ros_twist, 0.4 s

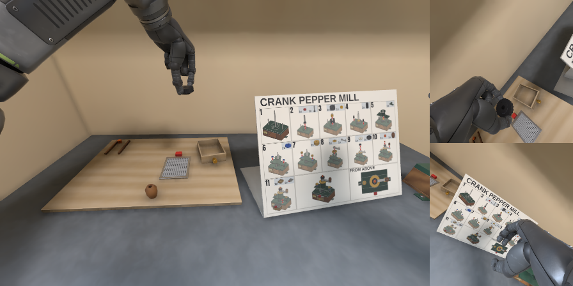R 403 -323 303, 0 0 -100, 100 1 0, 36, tips 15 21 124, 23 72 125, 6 72 126, -10 40 66, -21 39 60. L 625 72 284, -1 0 -100, -95 31 0, 21, tips 15 -22 125, 15 -70 125, 6 -45 63, -10 -42 56, -22 -42 51. Base. Head 0 17. Camera 217 -2 366, 85 0 -52, 0 -100 0

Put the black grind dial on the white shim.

right_twist: {linear: {x: 0.000, y: 0.001, z: 0.000}, angular: {x: 0.00, y: 0.00, z: 0.00}}
right_gripper: {position: 0.035}
right_thumb: {thumb_x: 0.000, thumb_y: 0.000, thumb_z: 0.000}
right_index: {index_x: 0.000, index_y: 0.000, index_z: 0.000}
right_middle: {middle_x: 0.000, middle_y: 0.000, middle_z: 0.000}
right_ring: {ring_x: 0.000, ring_y: 0.000, ring_z: 0.000}
right_little: {little_x: 0.000, little_y: 0.000, little_z: 0.000}
left_twist: {linear: {x: -0.011, y: -0.021, z: 0.019}, angular: {x: 0.00, y: 0.00, z: -0.03}}
left_gripper: {position: 0.006}
left_thumb: {thumb_x: 0.000, thumb_y: 0.000, thumb_z: 0.000}
left_index: {index_x: 0.000, index_y: 0.000, index_z: 0.000}
left_middle: {middle_x: 0.000, middle_y: 0.000, middle_z: 0.000}
left_ring: {ring_x: 0.000, ring_y: 0.000, ring_z: 0.000}
left_little: {little_x: 0.000, little_y: 0.000, little_z: 0.000}
cmd_vel: {linear: {x: 0.000, y: 0.000}, angular: {z: 0.000}}
head: {pan: 0.00, tilt: 0.00}
